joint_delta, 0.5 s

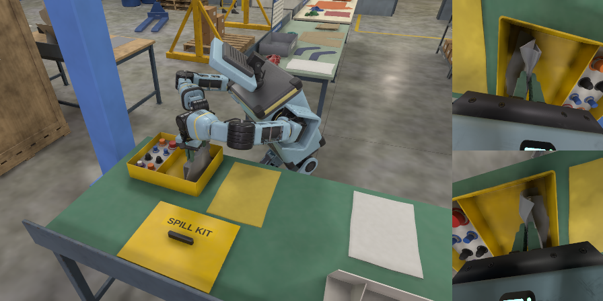R joints 129 17 -91 110 99 -88 48, 406 -13 143, -1 0 -100, -71 71 1, 5. L joints 141 23 -109 98 -72 77 115, 498 80 142, 0 0 -100, 70 -71 0, 7. Torso joints 372. Base. Camera 753 1164 996, -30 -75 -59, -92 38 -1

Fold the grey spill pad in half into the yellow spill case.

R471538464489459526450499 L452443490420478479480498 B500500500
